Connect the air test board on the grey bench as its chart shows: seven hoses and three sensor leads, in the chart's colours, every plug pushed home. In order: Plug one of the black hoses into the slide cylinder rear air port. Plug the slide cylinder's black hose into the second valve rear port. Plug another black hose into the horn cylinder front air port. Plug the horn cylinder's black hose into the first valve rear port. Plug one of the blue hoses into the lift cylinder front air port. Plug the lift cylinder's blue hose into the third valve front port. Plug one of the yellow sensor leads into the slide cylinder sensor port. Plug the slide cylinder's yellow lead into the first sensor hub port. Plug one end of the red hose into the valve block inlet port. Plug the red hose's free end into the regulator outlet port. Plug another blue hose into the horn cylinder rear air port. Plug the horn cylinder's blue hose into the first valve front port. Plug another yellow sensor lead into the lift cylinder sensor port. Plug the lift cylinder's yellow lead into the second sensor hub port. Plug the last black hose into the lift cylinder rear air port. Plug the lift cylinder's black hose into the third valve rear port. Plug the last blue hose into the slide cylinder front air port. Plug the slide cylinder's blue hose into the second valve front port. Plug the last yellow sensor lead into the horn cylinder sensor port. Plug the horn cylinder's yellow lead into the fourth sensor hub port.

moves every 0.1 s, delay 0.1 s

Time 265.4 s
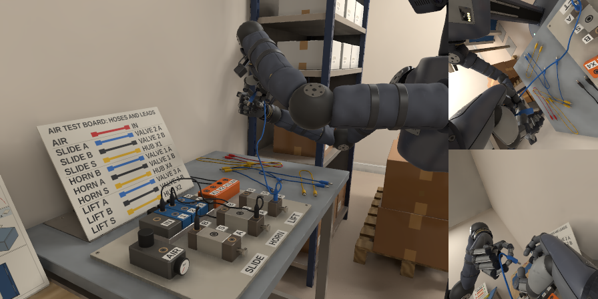C515 R524531519497496400409459504014t517526606i517567608m506543574r490540566l478539559e620573572 L523527512466559573412452498000t517466606i519445609m507455563r490458556l478458551e545522417

R496513509510510490500 L486511480506484497500e500515468
R496513509511511489500 L487511480505483497500e502516470
R496513509511510489500 L487511480505483497500
R496514509510510489500 L486511480506483497500
R495514509510511489500 L486511480506483497500
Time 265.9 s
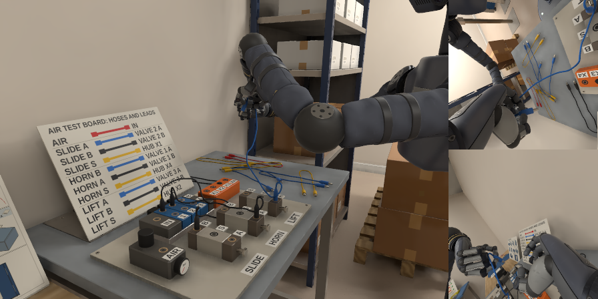C515 R521539524481517403404475514014t517526606i517567608m506543574r490540566l479539559e628560585 L515532501448555565415459467000t517466606i519445609m507455563r490458556l478458551e546531401

R495513509511511489500 L486511480505483497500
R495513509511510489500 L486511480505483497500
R495514509510510489500 L486511481506483497500
R495514509510510489500 L486511481506483497500
R495513509511510489500 L486511480505483497500
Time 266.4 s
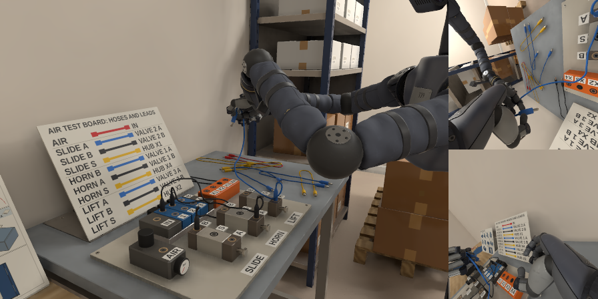C515 R518548529469540414405491530014t517526606i517567608m506543574r490540566l479539559e630540594 L507538490432552551429469437000t517466606i519445609m507455563r490458556l478458551e549539388

R494513509511511489500 L485511480505483497500
R494514509511511489500 L485511481505483497500
R494514508511511489500 L486511481505482497500
R494514508511511489500 L485510481505482498500
R494513508510510489500 L485510481505483498500
